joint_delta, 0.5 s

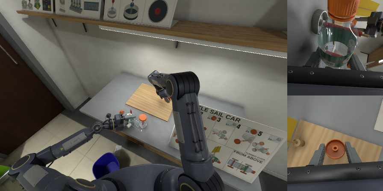R joints -21 54 -24 71 -32 72 120, 569 -258 87, -7 -51 -86, -98 18 -2, 46. L joints 63 90 70 118 120 -21 46, 438 13 53, 26 -93 -25, 20 -20 96, 57. Torso joints 513. Base. Camera 54 -9 679, 69 -9 -72, -12 -99 0

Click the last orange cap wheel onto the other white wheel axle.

R607354585540608467388491 L499500500499500500500490 B500500500
